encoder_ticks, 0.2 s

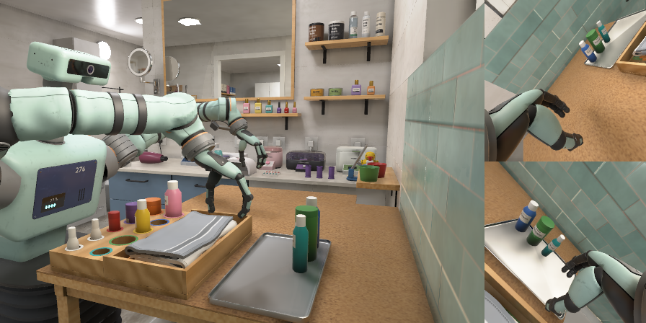R joints 122 53 -86 91 -127 88 -136, 625 -82 132, -1 0 -100, 100 -3 -1, 52, tips 13 7 105, 18 71 106, 3 71 105. L joints 142 102 -114 110 115 -69 45, 534 348 154, 0 1 -100, -98 18 0, 42, tips 13 -12 105, 18 -66 106, 4 -67 105. Torso joints 144. Base. Camera 859 -653 307, -33 93 -14, 94 33 0
3433,2648,1064,3084,601,3045,504,52,13,7,105,18,71,106,3,71,105,3661,3209,757,3305,3361,1260,2557,42,13,-12,105,18,-66,106,4,-67,105,144,0,0,2048

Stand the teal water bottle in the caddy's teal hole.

3415,2617,1060,2993,607,3009,460,51,13,7,105,18,71,106,3,71,105,3661,3209,757,3305,3362,1260,2557,42,12,-12,105,18,-66,106,4,-67,105,144,0,0,2048
